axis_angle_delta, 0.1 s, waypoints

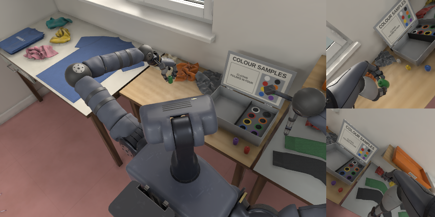R 443 -161 353, 0 0 -100, 100 0 0, 96, tips 15 -12 123, 21 106 124, 4 106 125, -13 107 122, -28 104 102. L 492 433 227, 0 0 -100, -97 25 0, 19, tips 15 -29 124, 24 -63 125, 6 -63 125, -10 -43 56, -22 -42 51. Base. Camera -165 -187 1006, 45 49 -75, 64 -76 -11

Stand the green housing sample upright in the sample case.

right position: 0.0 0.0 0.0; rotation: -0.65 -0.30 -0.70 0.1
left position: -2.4 0.6 -2.8; rotation: 0.02 0.14 0.99 1.5; gripper: 0.5; thumb: 0.1 -1.1 -0.3; index: -0.1 0.5 -0.1; middle: 0.1 0.4 -0.2; ring: 0.1 0.1 0.1; little: 0.1 0.1 0.1
base: 0.0 0.0 0.0
